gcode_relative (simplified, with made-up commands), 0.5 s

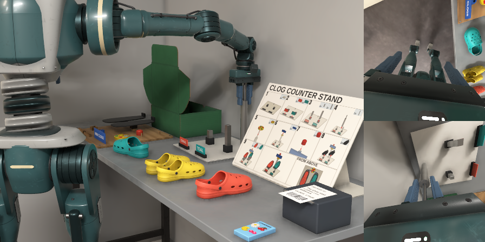R 428 -661 972, 0 1 -100, -48 88 1, 29. L 271 51 1077, 0 0 -100, 0 -100 0, 110. Base. Camera -1431 -455 1294, 98 1 -21, 1 -100 -1

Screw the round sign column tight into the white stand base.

T1 G91 G1 X-0.3 Y-0.3 Z-0.2 A-0.1 B-0.2 C33.7 S31.6
